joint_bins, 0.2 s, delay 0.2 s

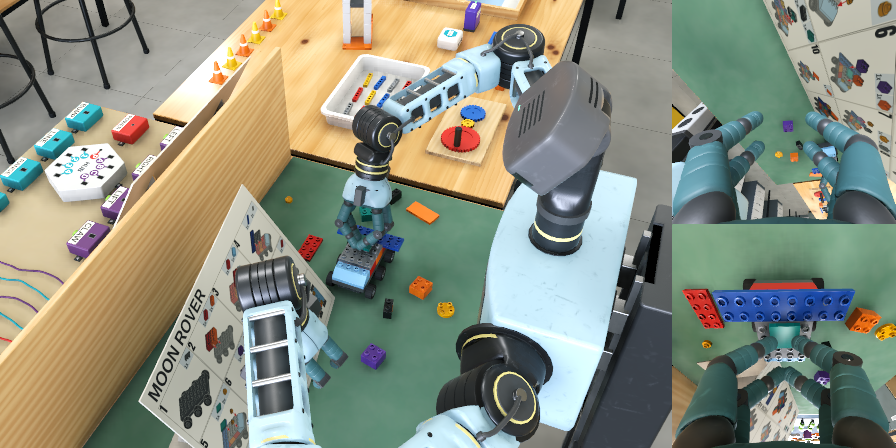R joints 107 66 -110 126 -76 65 57, 390 -158 989, 1 34 -94, -100 2 0, 13, tips 18 -14 130, 19 16 131, -19 5 127, -19 -5 127. L joints 123 70 -104 130 -59 86 41, 332 184 1094, -8 -25 -97, 95 -32 1, 43, tips 19 30 131, 19 -29 131, -19 -30 131, -19 30 131. Torso joints 717. Base. Camera 39 718 1973, 29 -64 -71, -92 -39 -3

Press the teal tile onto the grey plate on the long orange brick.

128 128 128 128 128 128 128 0 128 120 133 128 140 137 128 139 136 128 117 136 128 128 128 128 128 128 128 99 128 128 128 128 128 128 128 128 128 128 128 128 128 128 128 128
